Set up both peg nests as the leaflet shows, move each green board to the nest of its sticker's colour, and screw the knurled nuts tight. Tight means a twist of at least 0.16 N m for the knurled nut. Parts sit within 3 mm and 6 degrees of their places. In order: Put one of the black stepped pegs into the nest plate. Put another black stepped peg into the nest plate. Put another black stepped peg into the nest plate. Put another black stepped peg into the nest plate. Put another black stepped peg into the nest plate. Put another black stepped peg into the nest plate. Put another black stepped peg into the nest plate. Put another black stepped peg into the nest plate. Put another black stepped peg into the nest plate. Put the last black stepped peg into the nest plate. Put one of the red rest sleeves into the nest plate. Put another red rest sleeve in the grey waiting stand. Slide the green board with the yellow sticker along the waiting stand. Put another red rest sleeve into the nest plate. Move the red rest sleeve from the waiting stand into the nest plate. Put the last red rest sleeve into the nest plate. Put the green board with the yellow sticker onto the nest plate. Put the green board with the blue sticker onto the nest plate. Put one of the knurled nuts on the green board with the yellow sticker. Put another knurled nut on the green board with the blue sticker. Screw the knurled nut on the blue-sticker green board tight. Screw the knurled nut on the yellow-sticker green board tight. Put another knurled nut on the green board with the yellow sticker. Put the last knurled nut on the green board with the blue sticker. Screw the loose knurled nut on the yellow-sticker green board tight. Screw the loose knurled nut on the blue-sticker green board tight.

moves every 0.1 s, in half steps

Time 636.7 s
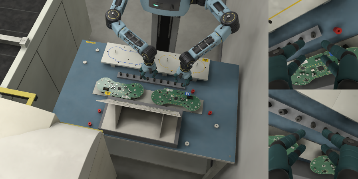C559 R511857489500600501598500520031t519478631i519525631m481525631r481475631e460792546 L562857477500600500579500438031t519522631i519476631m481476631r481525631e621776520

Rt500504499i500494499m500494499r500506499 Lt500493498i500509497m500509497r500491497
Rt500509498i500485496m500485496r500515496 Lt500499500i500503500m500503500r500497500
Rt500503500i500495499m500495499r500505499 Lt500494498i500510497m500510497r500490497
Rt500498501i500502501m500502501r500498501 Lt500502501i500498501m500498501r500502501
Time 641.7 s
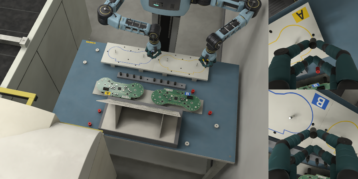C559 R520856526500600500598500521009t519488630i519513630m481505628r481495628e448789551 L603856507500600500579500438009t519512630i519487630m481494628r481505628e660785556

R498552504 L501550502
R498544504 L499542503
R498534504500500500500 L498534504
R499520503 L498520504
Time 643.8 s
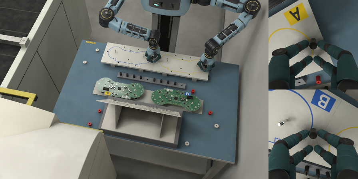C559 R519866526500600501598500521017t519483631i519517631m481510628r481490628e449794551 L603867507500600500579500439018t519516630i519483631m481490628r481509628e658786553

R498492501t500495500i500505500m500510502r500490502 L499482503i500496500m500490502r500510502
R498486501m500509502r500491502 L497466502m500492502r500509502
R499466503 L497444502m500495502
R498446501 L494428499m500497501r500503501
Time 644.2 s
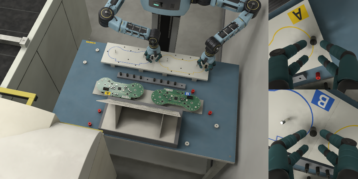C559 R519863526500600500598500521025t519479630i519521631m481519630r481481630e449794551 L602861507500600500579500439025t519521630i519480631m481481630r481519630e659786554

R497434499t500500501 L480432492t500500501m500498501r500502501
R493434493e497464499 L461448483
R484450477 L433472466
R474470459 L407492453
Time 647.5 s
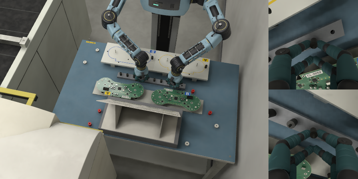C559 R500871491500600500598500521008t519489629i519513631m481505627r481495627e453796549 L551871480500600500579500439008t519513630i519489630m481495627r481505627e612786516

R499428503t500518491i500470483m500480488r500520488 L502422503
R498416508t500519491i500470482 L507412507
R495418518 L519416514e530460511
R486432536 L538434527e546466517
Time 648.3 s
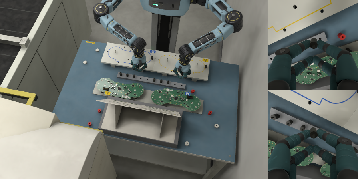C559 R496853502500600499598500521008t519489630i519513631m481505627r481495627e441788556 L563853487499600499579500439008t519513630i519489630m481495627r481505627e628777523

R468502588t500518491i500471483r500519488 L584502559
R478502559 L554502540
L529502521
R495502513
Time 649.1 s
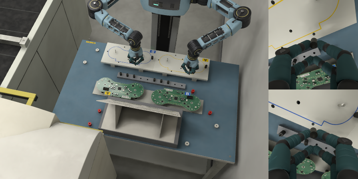C559 R491854513500600500598500521008t519489630i519513631m481505627r481495627e433787562 L574854494500600500579500439008t519513630i519489630m481495627r481505627e639778530

hold
R499518503 L501518502
R498536504 L501536502
R498548504 L501550502
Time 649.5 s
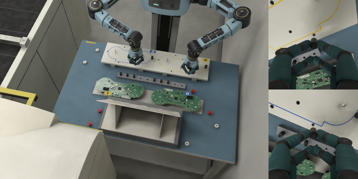C559 R491856514500600500598500521008t519489630i519513631m481505627r481495627e433788562 L574856495500600500579500439008t519513630i519489630m481495627r481505627e639778529

R499550503 L501550502
R498542501 L501544504t500479490i500533478r500476485
R499534503 L501534504
R499522503
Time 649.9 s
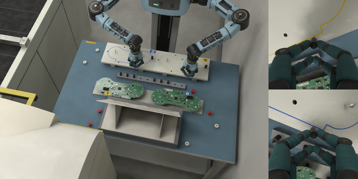C559 R491863514500600501598500521008t519489630i519513631m481505627r481495627e434792562 L574863495500600500579500439008t519513630i519489630m481495627r481505627e638781528

hold
R499504503
hold
L499500503
Lt500480490r500478485
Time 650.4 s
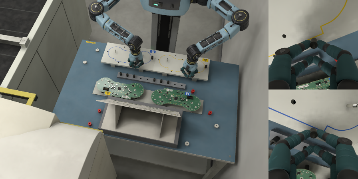C559 R491864514500600500598500521008t519489630i519513631m481505627r481495627e434792562 L574864495500600500579500439008t519513630i519489630m481495627r481505627e638782528

R499500503t500514494i500477488m500485492r500515492 Lt500485494i500526486m500518490r500483490
R499508503t500505499i500492497m500495498r500505498 L499508503t500495498i500509496m500506497r500494497
R499514503t500499500i500501500m500501500r500499500 L499514503t500501500i500499500m500499500r500501500
R499514503t500497500i500503500m500503500r500497500 Lt500503500i500497500m500497500r500503500
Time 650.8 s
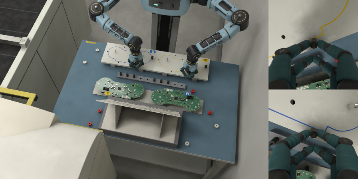C559 R491866514500600500598500521012t519487630i519515631m481507628r481493628e434793562 L574866495500600500579500439012t519515630i519487631m481493628r481507628e637782528

Rt500495500i500505500m500505500r500495500 Lt500504500i500495500m500495500r500505500
R499500503t500493501i500506500m500509502r500491502 L499500503t500506501i500493500m500491502r500509502
Ri500504500m500510502r500490502 L499496503m500490502r500510502
R498494501m500508502r500491502 L499490503t500502500m500492502r500509502
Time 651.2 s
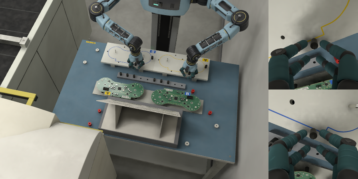C559 R491866514500600500598500521024t519480631i519520631m481516629r481485629e434793562 L574866495500600500579500439024t519521631i519481631m481484629r481515629e637782528

R498492501t500499500m500506502r500494502 L500480500m500494502r500506502
R498480501 L500456500e502482503
R499464503r500498501 L498436501r500502501e505470507
R501446502 L490430500t500500501e499470503
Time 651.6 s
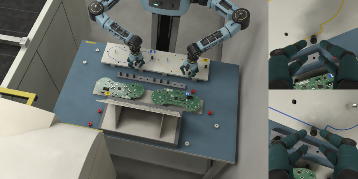C559 R491863514500600500598500521024t519480631i519520631m481520631r481480631e434792562 L574860495500600500579500439025t519520630i519480631m481480631r481520631e638780529

R500436500e497468499 L478438496m500499500
R498440489 L457460486
R497454475 L435482477
R494478456 L410502467
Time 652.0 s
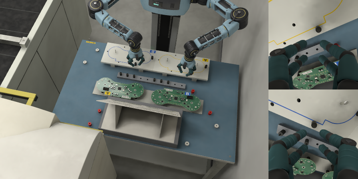C559 R491854512500600500598500521024t519480631i519520631m481520631r481480631e434788562 L567854492500600500579500439025t519520631i519480631m481480631r481520631e634777526

R491498438 L390512459
R491512426 L381516458
R490522422 L380518459
R491536431 L394524466e389522465
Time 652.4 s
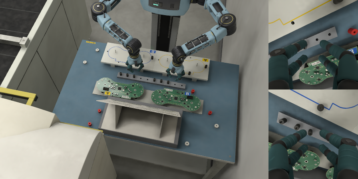C559 R490856501500600501598499521024t519480631i519520631m481520631r481480631e439789557 L552856486501600501579500439025t519520631i519480631m481480631r481520631e618779518

R493550444 L413536472e406524477
R496564466 L441556482e432532486
R499572484 L468572493e454542490
R499568496 L487576499e473540497
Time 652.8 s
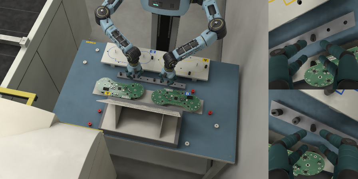C559 R489866494500600501598499521024t519480631i519520631m481520631r481480631e444793554 L540865482500600501579500439025t519520631i519480631m481480631r481520631e605783515

R501558502 L498568501e482536498
R501538502 L501546502
L501524502
hold
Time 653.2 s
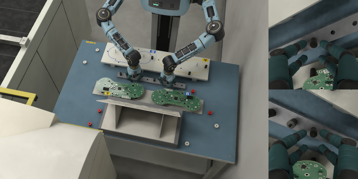C559 R489872494500600501598500521024t519480631i519520631m481520631r481480631e445796554 L540872482500600500579500439025t519520631i519480631m481480631r481520631e603787515

hold
hold
hold
R499500503
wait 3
Rt500505500i500495500m500495500r500505500 L501500502t500494500i500504500m500505500r500495500
R501500502
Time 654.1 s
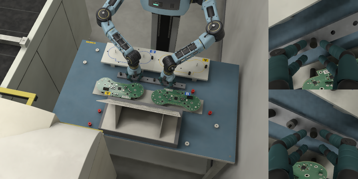C559 R489872494500600500598500521023t519481631i519520631m481519631r481481631e445797554 L540872482500600500579500439023t519519631i519480631m481480631r481519631e603788515

Rt500505500m500495500r500505500 Lt500494500i500504500m500505500r500495500
R501498502t500505500i500495500m500495500r500505500 Lt500495500i500504500m500505500r500495500
Rt500502500i500498500m500498500r500502500 Li500504500m500505500r500496500
R499498503t500506497i500489496m500490496r500510496 L502500503t500499500i500504500
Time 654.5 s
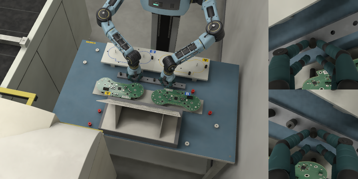C559 R489872494500600500598500521013t519486631i519515631m481513631r481487631e445797554 L540872482500600500579500439013t519513632i519484631m481487631r481513631e603788515

Rt500514493i500477489m500478489r500522489 Lt500492497i500511496m500510496r500490496
R499496503t500520490i500469482m500471483r500529483 L501496502t500485492i500520490m500518490r500481490
R501484502i500471483m500478487r500522487 L501484502t500485493
R501468502i500471483m500479487r500521487 L501466502t500489495i500516493m500509495r500491495
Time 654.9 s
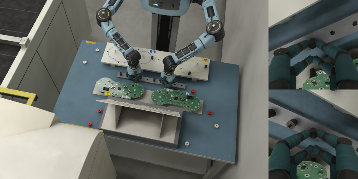C559 R489872494500600500598500521008t519488630i519513630m481505628r481495628e445796554 L540872482500600500579500439009t519511630i519486631m481494628r481505628e603787515

R501444502 L501442502t500491496i500515493m500507496r500492496
R501424504t500517492i500472484m500480488r500520488 L501424504t500490496i500516493m500508496
R499412513e485458506 L505414511i500517492m500509495r500491495e518456505
R497414524i500473485m500481489r500519489e478456510 L512416521t500489495i500518492m500510495r500490495
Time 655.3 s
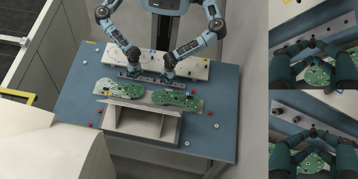C559 R489862494500600500598500521008t519488630i519513630m481505628r481495628e443792554 L540862482500600500579500439009t519511630i519486631m481494628r481506628e606783515

R494434548 L524434542
R491456572 L538454562
R489476600t500516492 L552476586
R487490623 L564490607e581482527
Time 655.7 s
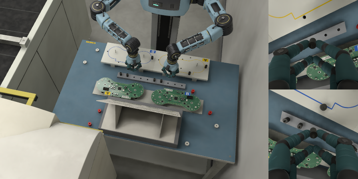C559 R488853503500600500598500521008t519488630i519513630m481505628r481495628e436787559 L545853490499600499579500439009t519511630i519486630m481494628r481505628e614777517

R484498639 L571498621e586484533
R484502647 L576500628t500488495i500519492m500511495r500489495
R484502649 L576502628
R483502645 L575502626
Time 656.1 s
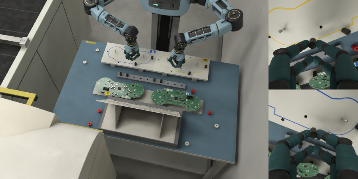C559 R485853524500600499598500521008t519488630i519513630m481505628r481495628e426787572 L556853508499600499579500439009t519511630i519486631m481494628r481505628e628775523

R485502629 L567504612
R487502608 L555502594
R492502573 L536502563t500490496i500517492m500509495r500491495
hold
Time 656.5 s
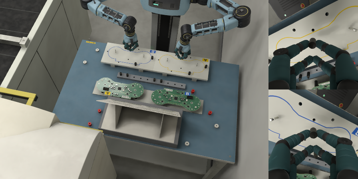C559 R483853542500600499598500521008t519488630i519513630m481505628r481495628e419787583 L566853523499600499579500439009t519511630i519486631m481494628r481505628e639777530

hold
L503500505
hold
hold
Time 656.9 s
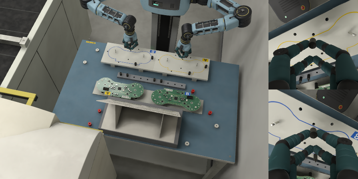C559 R483854544500600500598500521008t519488630i519513630m481505628r481495628e419788584 L566854525500600500579500439009t519511631i519486630m481494628r481505628e640777530

hold
hold
R501518502i500472484m500481488r500519488 L501518502500502500500e491500494
R501536502 L501536502
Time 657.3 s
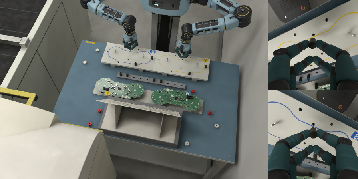C559 R483854544500600500598500521008t519488630i519513630m481505628r481495628e419788584 L567854525500600500579500439009t519511631i519486630m481494628r481505628e640777530

R502550503 L501550502
R502550503 L501550502
R502542503 L501544502
R499534503 L501534502
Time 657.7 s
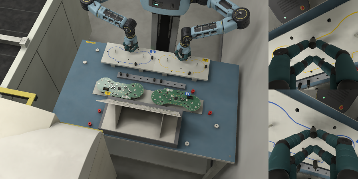C559 R483862544500600501598500521008t519488630i519513630m481505628r481495628e419791583 L567862525500600500579500438009t519511631i519486630m481494628r481505628e638779529

R499522503
L501510502
hold
hold
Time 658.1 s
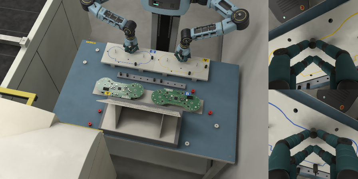C559 R483864544500600500598500521008t519488630i519513630m481505628r481495628e420792583 L567864525500600500579500438009t519511631i519486630m481494628r481505628e637780528

hold
R499508503498500501500t500512495i500478489m500485492r500515492e501498497 L499508503t500492497i500514495m500507497r500493497
R499514503t500504499i500492497m500495498r500505498e502502496 L499514503t500497499i500505498m500502499r500498499
R499514503t500499500i500501500m500501500r500499500e501502497 L499514503t500501500i500499500m500499500r500501500
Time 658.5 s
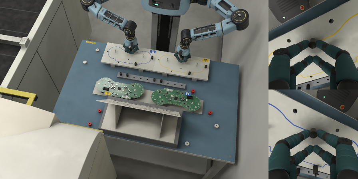C559 R483866544500600500598500521010t519487630i519514631m481506628r481494628e420792582 L567866525500600500579500438011t519512631i519485631m481493628r481506628e637781528

Rt500497500i500503500m500503500r500497500e501500497 L499506503t500503500i500497500m500497500r500503500
R501500502t500495500i500505500m500505500r500495500 Lt500505500i500495500m500495500r500505500
R501496502t500493500i500506500m500509501r500491501 L499496503t500508500i500492500m500491501r500510501
R501490502t500495501m500510502r500490502 L501484502t500506500i500496500m500491502r500510502
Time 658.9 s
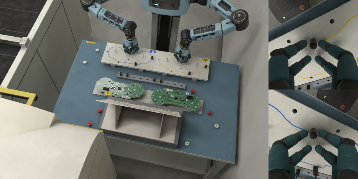C559 R483866544500600500598500521022t519481630i519519631m481513629r481487629e420792582 L567866525500600500579500438023t519519631i519479631m481487629r481513629e637781528

R501480502i500502500m500509502r500491502 L501470502i500499500m500492502r500508502
R501458502 L501448502r500505502
R500436500 L497432499m500497501r500503501
R499430491m500502501r500498501 L488432489m500498501
